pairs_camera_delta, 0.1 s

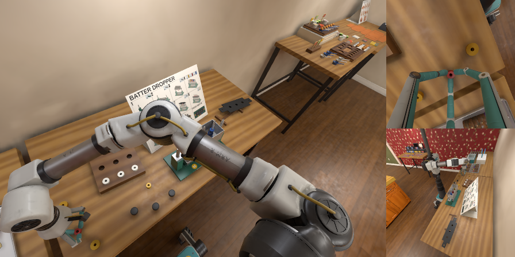R -409 362 614, -13 62 77, -35 70 -62, 16, tips 0 -14 199, 14 8 199, -11 7 199. Base. Camera 1627, 13 -62 -78

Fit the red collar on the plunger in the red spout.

position x=+6 y=-11 z=-8 grip=-15 thumb thumb_x=+0 thumb_y=+7 thumb_z=-2 index index_x=-10 index_y=-6 index_z=-4 middle middle_x=+10 middle_y=-5 middle_z=-4
